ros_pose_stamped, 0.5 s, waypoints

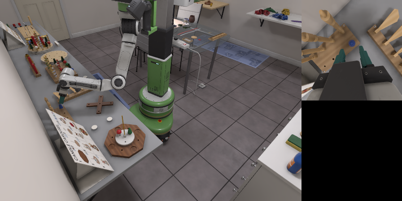R 768 -306 868, 27 -32 -91, -75 -66 0, 46. Base. Camera 1267 751 1718, -64 -39 -66, -53 85 1
pose: {position: {x: 0.7685, y: -0.3057, z: 0.8676}, orientation: {x: 0.890, y: -0.402, z: 0.195, w: 0.090}}
gripper: {position: 0.0460}
base: {forward: 0.0000, left: 0.0000, turn_left: 0.000}

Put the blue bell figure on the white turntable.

pose: {position: {x: 0.7701, y: -0.3097, z: 0.8616}, orientation: {x: 0.890, y: -0.401, z: 0.198, w: 0.092}}
base: {forward: -0.0001, left: -0.0003, turn_left: -0.001}
